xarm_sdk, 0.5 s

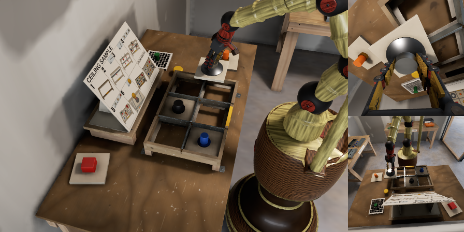R 477 -221 995, 24 -19 -95, 49 87 -5, 52. Base. Camera 281 985 1978, 21 -63 -75, -96 -29 -2
arm.set_servo_cartesian([476.7, -220.5, 994.7, -177.0, 17.5, 151.8])
arm.set_gripper_position(338)
base.move(0.0, 0.0, 0.0)

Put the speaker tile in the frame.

arm.set_servo_cartesian([428.2, -132.3, 987.2, -176.3, 16.9, 152.3])
arm.set_gripper_position(279)
base.move(-0.1, 0.2, 0.0)
